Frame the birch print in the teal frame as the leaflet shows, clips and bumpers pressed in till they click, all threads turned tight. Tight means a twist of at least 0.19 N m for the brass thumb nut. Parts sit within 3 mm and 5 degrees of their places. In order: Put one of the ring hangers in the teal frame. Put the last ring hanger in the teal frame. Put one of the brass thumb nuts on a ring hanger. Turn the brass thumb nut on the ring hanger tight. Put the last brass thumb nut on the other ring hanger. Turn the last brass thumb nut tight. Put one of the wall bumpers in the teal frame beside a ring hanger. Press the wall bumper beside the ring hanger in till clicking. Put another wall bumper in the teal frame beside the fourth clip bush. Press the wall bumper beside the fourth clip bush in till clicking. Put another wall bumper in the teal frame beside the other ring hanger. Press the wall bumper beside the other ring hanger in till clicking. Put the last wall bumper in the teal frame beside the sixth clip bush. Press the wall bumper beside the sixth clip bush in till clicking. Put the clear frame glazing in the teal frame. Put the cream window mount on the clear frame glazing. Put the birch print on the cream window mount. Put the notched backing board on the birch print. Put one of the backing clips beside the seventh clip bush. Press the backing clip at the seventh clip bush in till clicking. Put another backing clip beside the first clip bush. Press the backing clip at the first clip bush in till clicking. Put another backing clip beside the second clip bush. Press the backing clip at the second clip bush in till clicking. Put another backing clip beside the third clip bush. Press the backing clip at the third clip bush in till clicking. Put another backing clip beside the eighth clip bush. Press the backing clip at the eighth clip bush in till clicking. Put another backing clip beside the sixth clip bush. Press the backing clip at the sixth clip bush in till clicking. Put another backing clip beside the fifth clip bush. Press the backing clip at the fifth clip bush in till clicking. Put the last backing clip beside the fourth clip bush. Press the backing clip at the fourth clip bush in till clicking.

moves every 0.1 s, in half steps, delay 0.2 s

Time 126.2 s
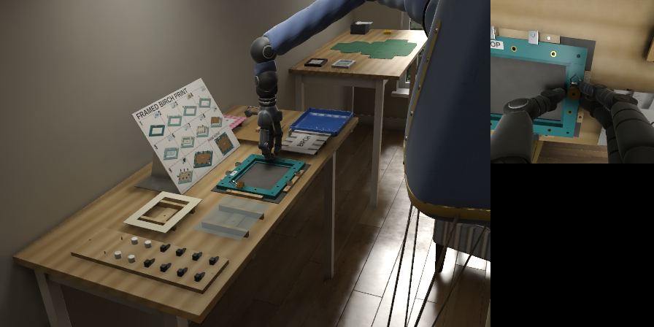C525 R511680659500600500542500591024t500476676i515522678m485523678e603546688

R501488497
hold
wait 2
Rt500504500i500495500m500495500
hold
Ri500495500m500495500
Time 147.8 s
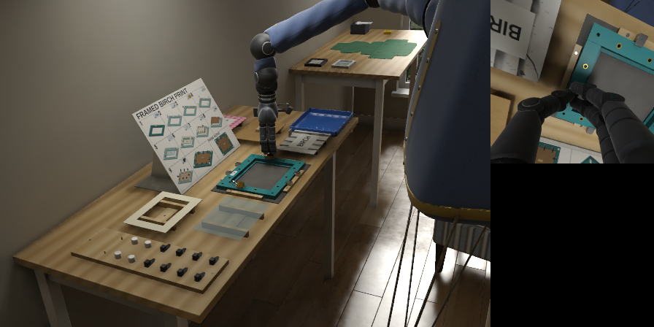C525 R511678661500600500493500400000t500492676i515505678m485506678e607551689

R497498495498406501500e493496500
R498498494498406501500
R498496494501406502500
R500496493501406502500e496494500
R500496493500406500500
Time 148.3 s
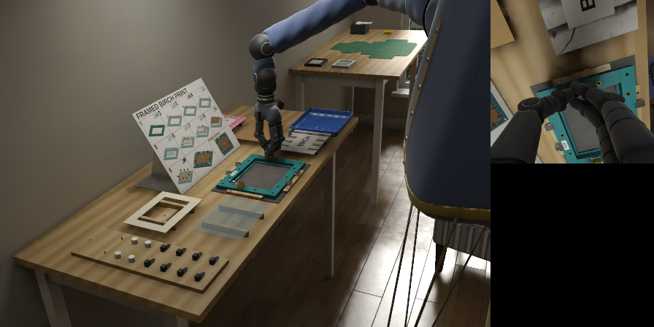C525 R510678660500600499574499432000t500492676i515505678m485506678e605549688

R500496493500406500500
R502498492498406501500e496494498
R503498493498406501500
R504496495501406502500
R504496495501406502500
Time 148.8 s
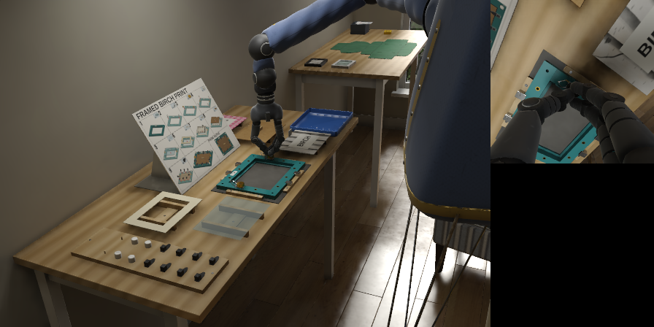C525 R510678659500600500599500515000t500492676i515506678m485506678e604548688

R504500495500428500500e494496499
R502506496500466500500
R501506497500512500500
R500506500500558500500i500499500
R498504501500588500500
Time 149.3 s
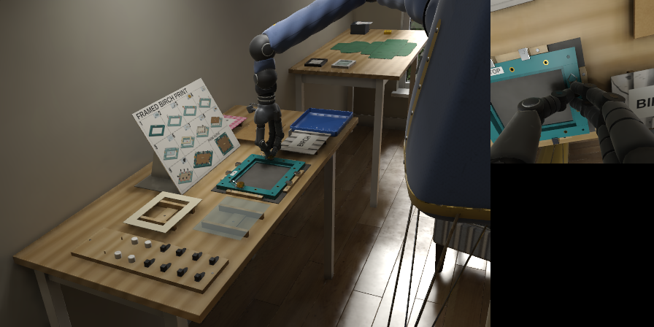C525 R510679658500600500567500574000t500492676i515506677m485506677e603546688

R498504501500596500500e503508501
R499504503500596500500
R501504502500598500500
R501504502500598500500
R501504502502598499500e503506501
